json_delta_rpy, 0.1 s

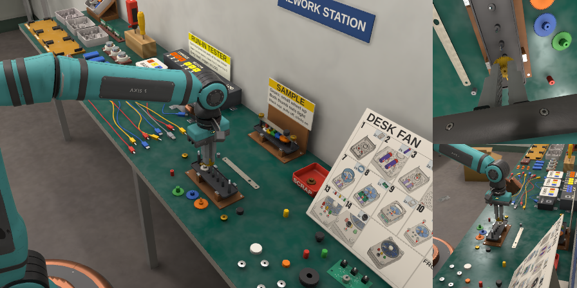R 580 -245 886, 0 0 -100, -96 26 1, 9. Camera -124 -869 1639, 61 52 -60, 64 -76 0

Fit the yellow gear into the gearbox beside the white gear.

{"arm": {"position": {"x": 0.1, "y": 0.0, "z": -2.2}, "grip": 0.00}}
